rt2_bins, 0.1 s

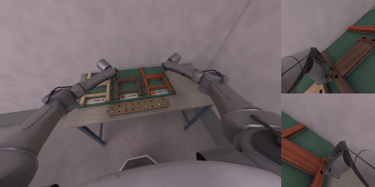R 848 -377 57, 2 0 -100, 100 -8 2, 9, tips 15 32 134, 17 67 135, 6 47 80, -11 43 72. L 845 104 58, 2 -1 -100, -99 17 -2, 9, tips 16 -32 134, 17 -67 135, 7 -47 80, -11 -44 72. Base. Camera 128 -14 639, 64 -11 -76, -17 -98 0

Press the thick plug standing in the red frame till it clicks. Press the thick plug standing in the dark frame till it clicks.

0 128 128 127 128 128 128 231 128 128 128 128 128 128 128 128 128 128 128 128 128 128 128 128 128 128 232 128 128 128 128 128 128 128 128 128 128 128 128 128 128 128
